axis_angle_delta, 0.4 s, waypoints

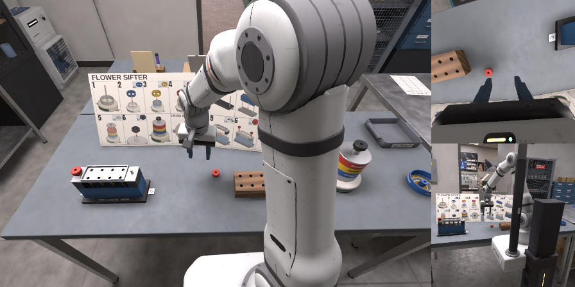R 459 172 137, 0 1 -100, 18 98 1, 48. Base. Camera 3 145 684, 68 -4 -73, -6 -100 0

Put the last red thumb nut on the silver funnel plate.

position: 0.6 -5.4 -6.2; rotation: -0.02 0.01 1.00 7.8
base: 0.0 0.0 0.0
